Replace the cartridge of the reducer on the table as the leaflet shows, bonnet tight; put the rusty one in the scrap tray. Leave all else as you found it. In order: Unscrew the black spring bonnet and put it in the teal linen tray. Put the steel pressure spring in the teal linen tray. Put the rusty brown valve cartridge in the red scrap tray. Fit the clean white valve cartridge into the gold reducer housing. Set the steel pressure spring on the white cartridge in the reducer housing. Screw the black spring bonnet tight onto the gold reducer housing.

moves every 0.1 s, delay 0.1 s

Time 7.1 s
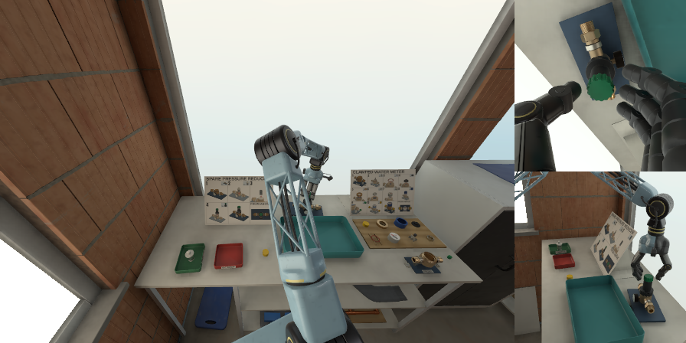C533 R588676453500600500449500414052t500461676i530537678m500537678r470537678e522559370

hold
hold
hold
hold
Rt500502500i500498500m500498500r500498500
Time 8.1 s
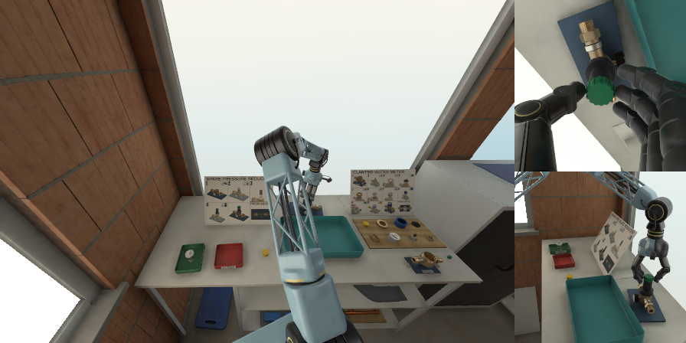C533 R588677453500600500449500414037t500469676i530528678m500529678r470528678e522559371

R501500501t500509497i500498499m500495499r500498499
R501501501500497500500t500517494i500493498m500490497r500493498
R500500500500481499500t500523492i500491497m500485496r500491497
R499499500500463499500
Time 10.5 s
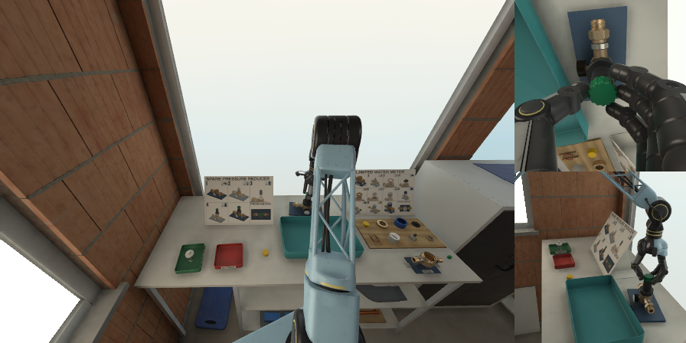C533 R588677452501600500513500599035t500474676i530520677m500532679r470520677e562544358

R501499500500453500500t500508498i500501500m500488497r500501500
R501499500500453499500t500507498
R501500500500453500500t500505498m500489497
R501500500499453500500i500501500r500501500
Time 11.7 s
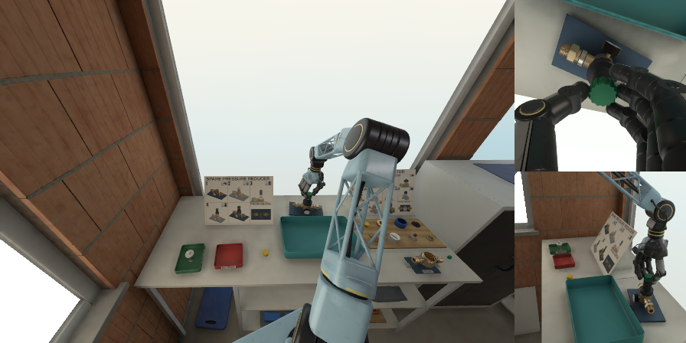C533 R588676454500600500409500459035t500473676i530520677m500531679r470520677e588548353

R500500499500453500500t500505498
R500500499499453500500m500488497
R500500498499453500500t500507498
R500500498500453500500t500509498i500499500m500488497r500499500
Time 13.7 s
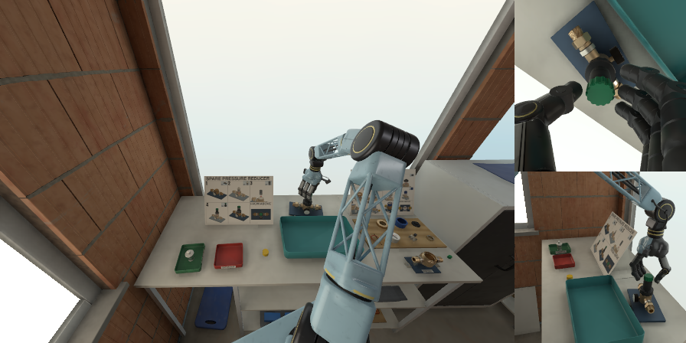C533 R588676454500600500416500446049t500463676i530534678m500535678r470534678e586548353

R500500499499547500500
R500500499500548500500
R500500500500548500500
R500499500500547500500
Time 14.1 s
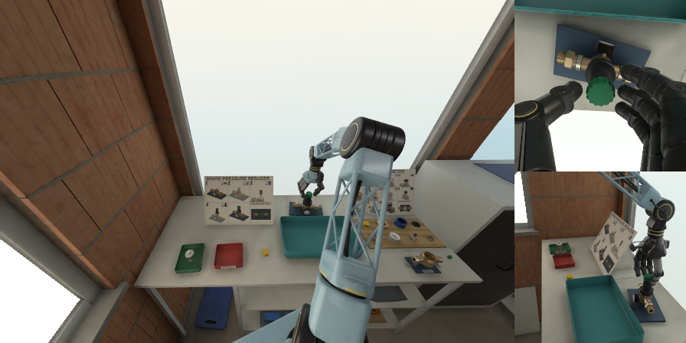C533 R588676453500600500401500514048t500463676i530534678m500535678r470534678e578546355

R500499500500547500500
R499500499500547500500
R499500499499547500500
R499500500499548500500e484499505
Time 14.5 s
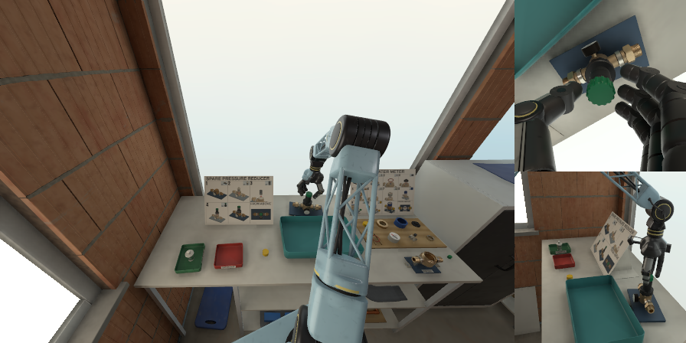C533 R588676453500600500433500575048t500463676i530534678m500535678r470534678e570544357

R500500500500548500500
R500500500500547500500
R499500500500547500500
R499500500500547500500
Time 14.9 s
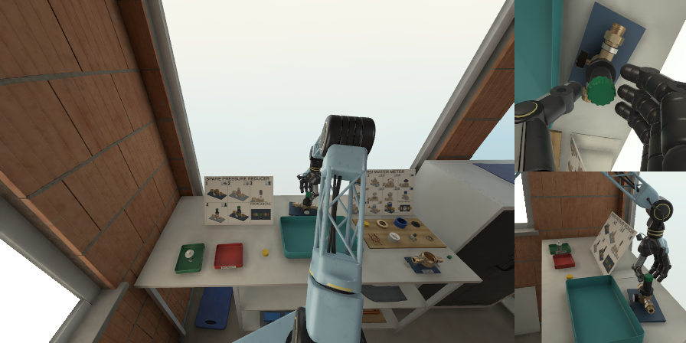C533 R588676453500600500507500600048t500463676i530534678m500535678r470534678e562544358

R500500500500548500500
R500500500500548500500
R499500500499547500500
R500500500499547500500
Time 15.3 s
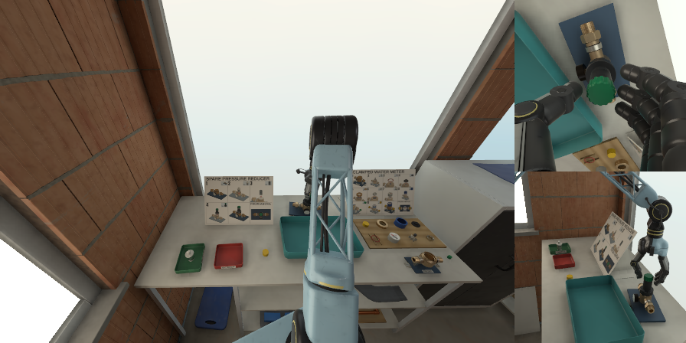C533 R588676453500600500564500577048t500463676i530534678m500535678r470534678e554545360

R500500500500547500500
R500500500500547500500
R500499500500547500500
R500500500500548500500
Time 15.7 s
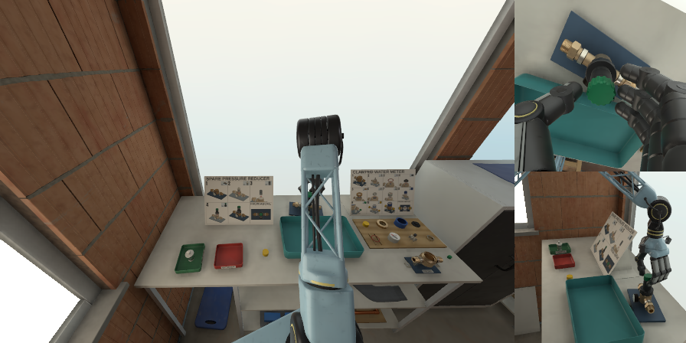C533 R588676453500600500599500517048t500463676i530534678m500535678r470534678e546547363

R499501500500548500500
R499500500500547500500
R500500501500547500500
R501500500499547500500
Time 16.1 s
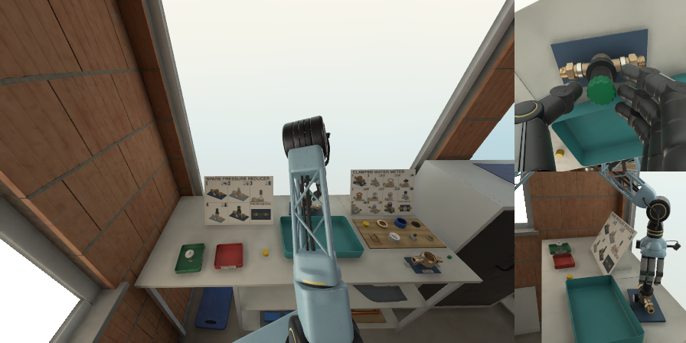C533 R588676453500600500586500448048t500463676i530534678m500535678r470534678e538549365

R501500500499547500500
R500500500500548500500
R500500500500548500500
R500501500500547500500
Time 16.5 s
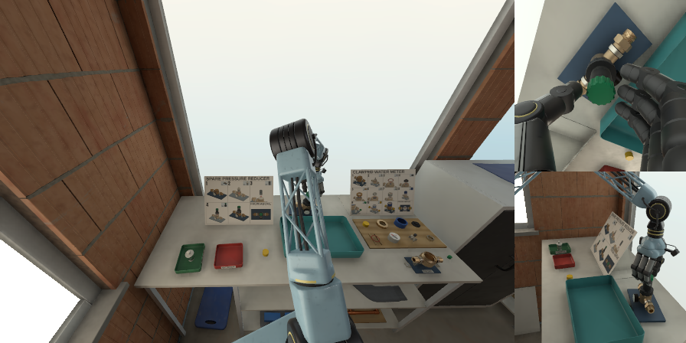C533 R588676453500600500522500402048t500463676i530534678m500535678r470534678e530553368

R500500500500547500500
R500500499499546501500
R500500500499544501500t500501500i500499500m500499500r500499500
R501501501500530500500t500505500i500496500m500496500r500496500
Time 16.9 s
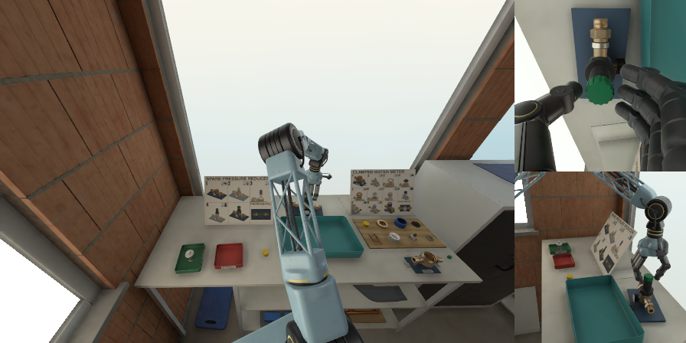C533 R588676453500600500455500411048t500463676i530534678m500535678r470534678e523558370

R500501501500513500500t500508500i500492500m500492500r500492500
Rt500505500i500495500m500495500r500495500
R501501500t500505500i500495500m500495500r500495500
Rt500502500i500499500m500499500r500499500
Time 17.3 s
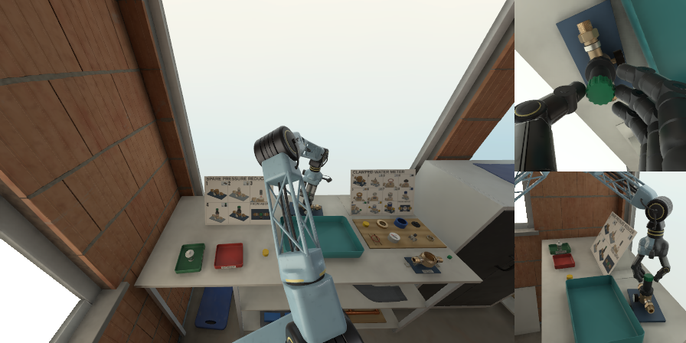C533 R588676453500600500445500416038t500469676i530528678m500530678r470528678e522559371

Rt500510497i500495499m500494499r500495499
R500501500500498500500t500519493i500492497m500490497r500492497
R500501500500484499500t500523491i500490497m500487496r500490497
R500500500500467499500t500521492m500486496
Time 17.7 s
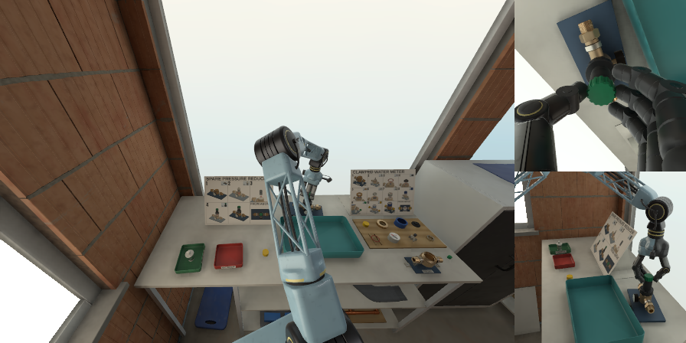C534 R588676453500600500453500412034t500473675i530520676m500530678r470520676e523559370

R499499500501456500500t500520493i500495499m500484496r500495499
R499499499501453500500m500482496
R499499498501452500500i500498500r500498500
R499499499501451499500t500517494m500483496
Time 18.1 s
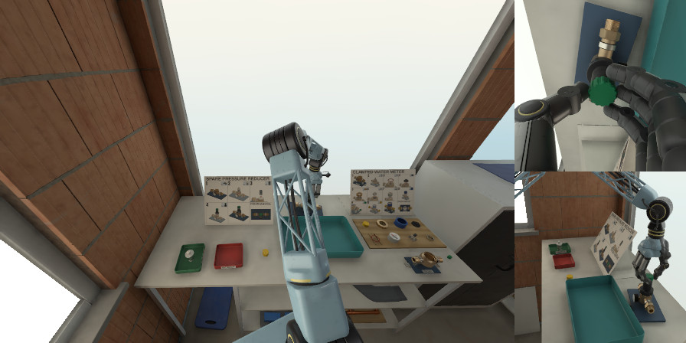C534 R588676454500600500526500404034t500474675i530516675m500531678r470516675e530554368

R499499498501451499500t500515495i500501500r500501500
R499499498501451500500t500514496i500502501m500485497r500502501
R500499499501451500500t500513496
R500499499501452500500t500512496i500502501r500502501
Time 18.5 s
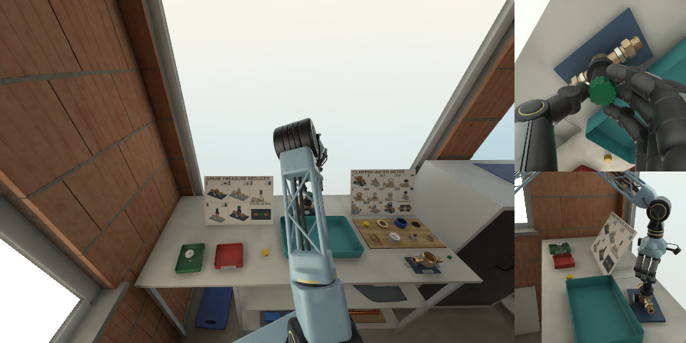C533 R587676454501600500578499438034t500474675i530517676m500531678r470517676e537550365

R500499498501452500500t500511497i500502501m500486497r500502501
R500499499500452500500t500509498i500503501m500489498r500503501
R500499499500452500500t500508498
R500499499500452500500t500507497i500502500r500502500
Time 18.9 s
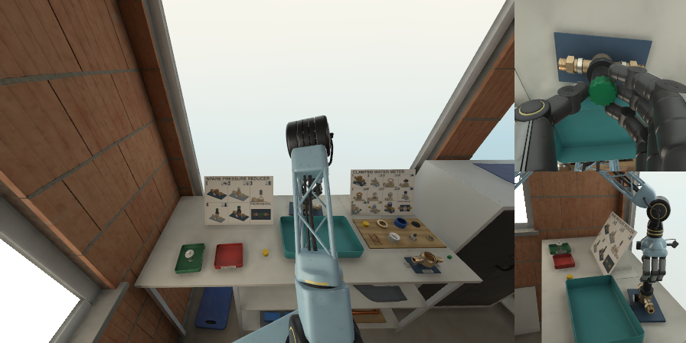C533 R587676453501600500600499504035t500474676i530519677m500532679r470519677e545547363

R501500499500452501500t500506498i500502500m500490498r500502500
R501500499500452501500m500488497
R501499499501452501500t500508497m500487497
R500499499501453500500t500511497i500499500m500486497r500499500
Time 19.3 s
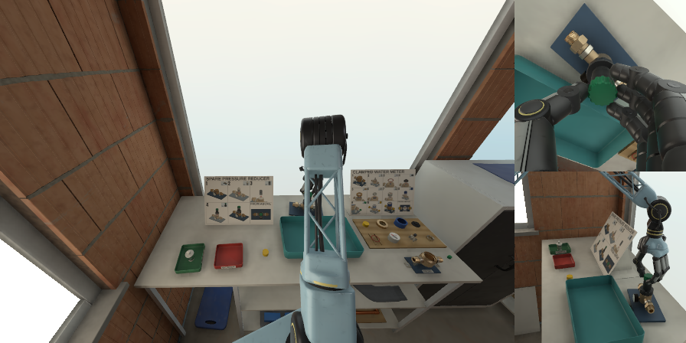C533 R587676453500600500573500568035t500473676i530521677m500531678r470521677e553545360

R500500500500453500500t500512496i500498499r500498499
R500499500500452500500i500497499m500485496r500497499
R500499500500452500500
R500500500500452500500i500499500r500499500
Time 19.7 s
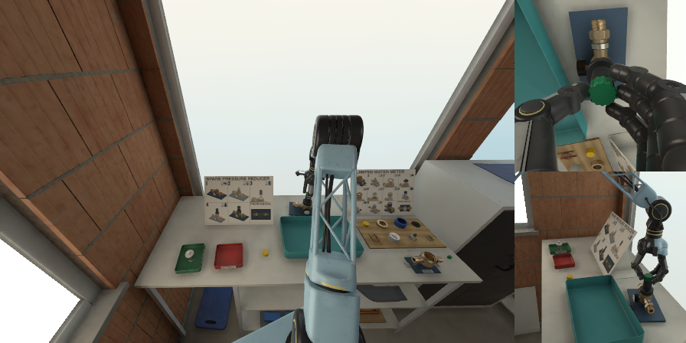C533 R588676452501600500511499599034t500474676i530519676m500531679r470519676e561544358

R500499500499452500500t500510497
R500499500499453500500t500509497m500486497
R500500500500453500500i500501501r500501501
R500499500500452501500
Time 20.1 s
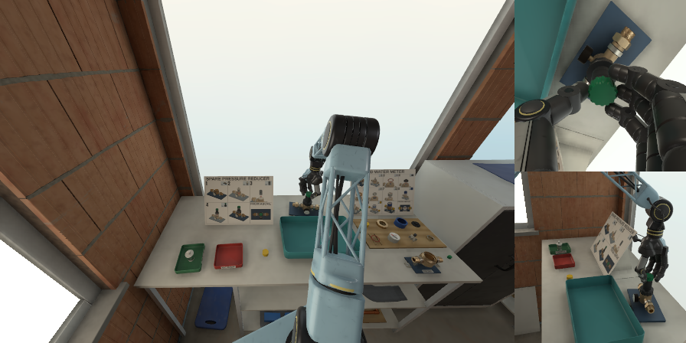C533 R588676453501600500444500583034t500473676i530519676m500531679r470519676e569544356

R500499500499452500500t500508498
R499500500500452500500m500488497
R499500500500452500500t500507498i500501500m500489498r500501500
R499500500500453500500t500507498m500490498
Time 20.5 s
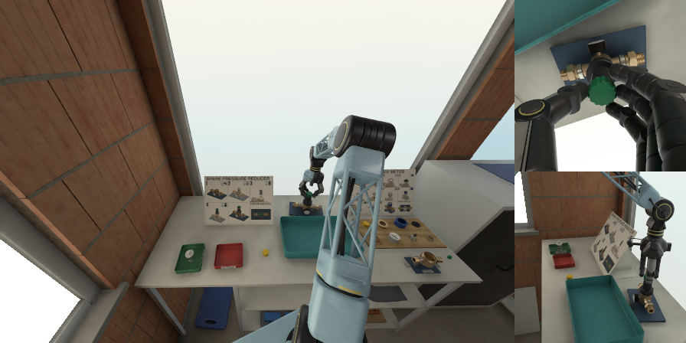C533 R588676453500600500401500517035t500473676i530520677m500531679r470520677e578546355

R499500500499453500500t500506498i500502500
R499500500499452500500r500501500
R499500500500452500500m500490497
R500500500500452500500t500508498m500489497
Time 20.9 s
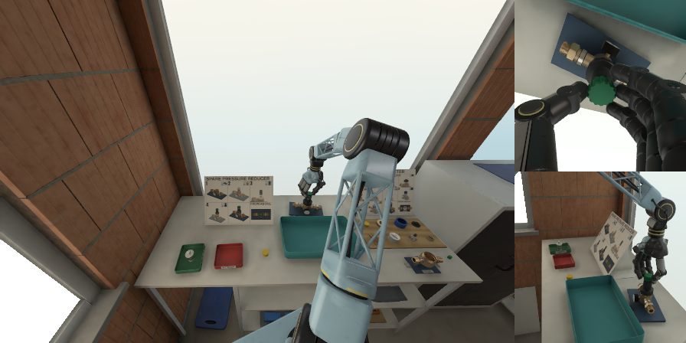C533 R588676454500600500410500456035t500472676i530522677m500530679r470521677e586548353

R500500500500452500500t500509497i500499500r500499500
R499500500500453500500t500511497i500498500m500488497e522509496
R499500500500453500500
R499500500500452500500
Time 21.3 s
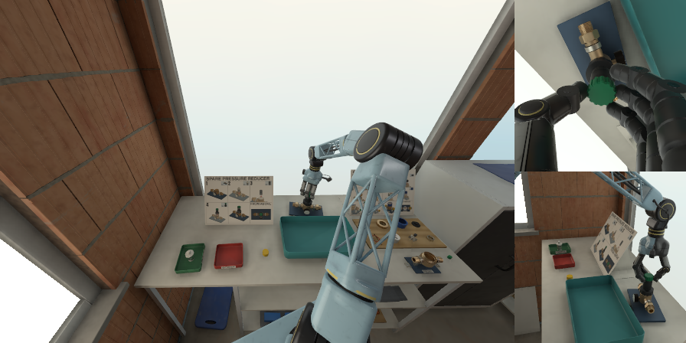C533 R587676454500600500460500408034t500472676i530520677m500530679r470520677e594552352

R499500499500459500500t500506498m500493498
R500500499500478500500t500501500i500501500m500499500
R500500498t500499500m500501500r500501500
R500499498t500499500i500502500
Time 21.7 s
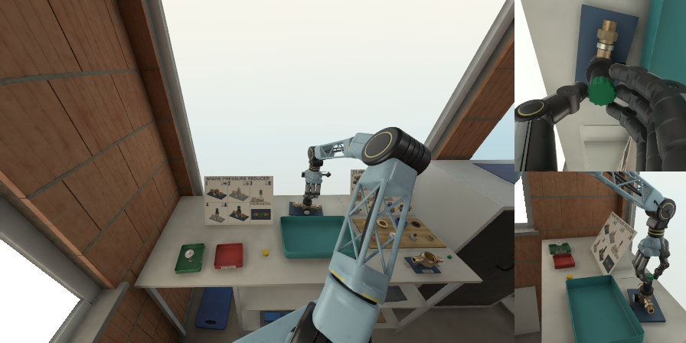C533 R587675454501600500497500400037t500471676i530520677m500531679r470520677e599554351

R500499498500508500500t500499500i500502500m500501500r500502500
R500500499500526500500i500502500r500502500
R500500499500541500500t500497499i500505500m500504500r500505500
R500499499500547500500t500493499i500511501m500507500r500511501
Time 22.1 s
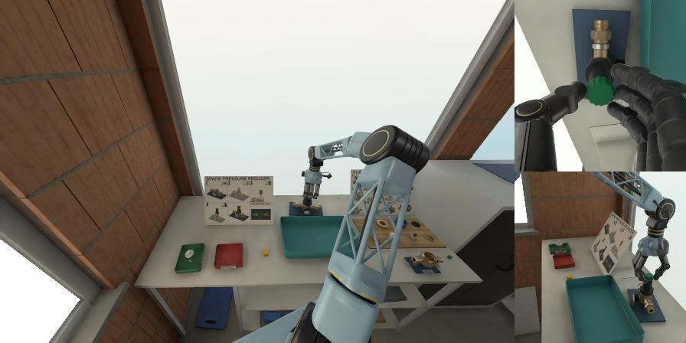C533 R587675454500600500464500407041t500468676i530523677m500532679r470523677e595551352

R500499499500548500500t500492499m500505499r500511501
R500499500500548500500t500495500i500508501m500502499
R500500500500548500500t500499500m500499499
R500500500500547500500m500498500r500502500
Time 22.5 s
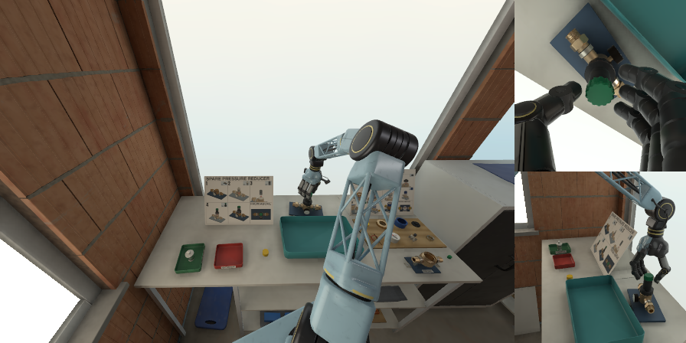C533 R588675453500600500412500453051t500462676i530533678m500536678r470533678e587548353

R500499500500547500500t500501500
R499499500500548500500
R500500500500548500500
R500500499500547500500
